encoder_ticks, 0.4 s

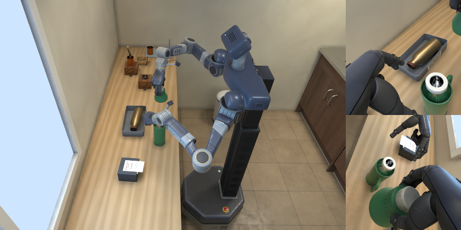R joints 51 94 -75 99 107 -77 -22, 444 -135 329, -4 -12 -99, 32 94 -13, 50, tips 15 15 124, 24 80 126, 6 80 126, -10 43 56, -22 42 51. L joints 53 73 -85 104 81 -53 24, 478 68 249, -15 -37 -92, -86 51 -7, 96, tips 15 9 124, 24 -104 125, 6 -104 125, -10 -41 65, -21 -39 59. Torso joints 683. Base. Camera 416 1204 1346, -3 -74 -67, -100 1 3
2630,3113,1198,3178,3266,1173,1801,50,15,15,124,24,80,126,6,80,126,-10,43,56,-22,42,51,2651,2881,1081,3233,2974,1449,2318,96,15,9,124,24,-104,125,6,-104,125,-10,-41,65,-21,-39,59,683,0,0,2048

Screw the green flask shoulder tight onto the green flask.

2424,3063,1193,3034,3330,1114,1514,35,18,56,110,22,58,121,6,60,120,-10,43,56,-22,42,51,2780,2727,1074,3086,3253,1433,2076,96,15,12,124,24,-105,124,6,-105,125,-10,-41,66,-21,-39,59,682,0,0,2048
